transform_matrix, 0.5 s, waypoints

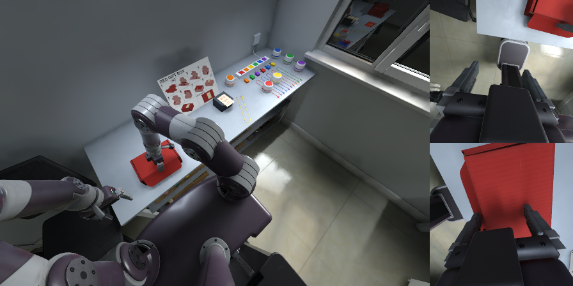R 455 7 98, 9 20 -98, 100 -5 8, 94. L 289 201 273, 0 0 -100, 0 -100 0, 94. Base. Camera -7 -41 880, 39 -32 -86, -63 -78 0
right matrix: 0.035 0.996 0.086 0.455 0.978 -0.052 0.204 0.007 0.207 0.077 -0.975 0.098; gripper: 0.094
left matrix: 1.000 -0.001 -0.002 0.289 -0.001 -1.000 -0.001 0.201 -0.002 0.001 -1.000 0.273; gripper: 0.094
base: 0.000 0.000 0.000

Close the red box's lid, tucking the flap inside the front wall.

right matrix: 0.432 0.895 0.115 0.426 0.888 -0.444 0.121 -0.029 0.159 0.050 -0.986 0.194
left matrix: 1.000 -0.001 -0.002 0.290 -0.001 -1.000 -0.001 0.201 -0.002 0.001 -1.000 0.273
